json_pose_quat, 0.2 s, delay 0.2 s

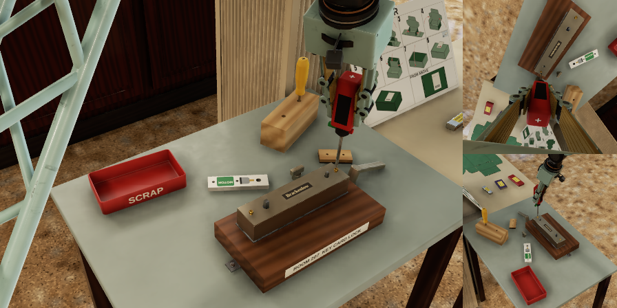R 848 385 254, 29 14 -95, -41 91 1, 41. Base. Camera 241 -161 778, 42 66 -63, 84 -54 0
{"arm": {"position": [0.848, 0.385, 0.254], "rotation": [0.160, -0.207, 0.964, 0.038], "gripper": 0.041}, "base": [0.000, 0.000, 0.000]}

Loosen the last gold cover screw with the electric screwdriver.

{"arm": {"position": [0.864, 0.458, 0.272], "rotation": [0.159, -0.206, 0.965, 0.037], "gripper": 0.032}}
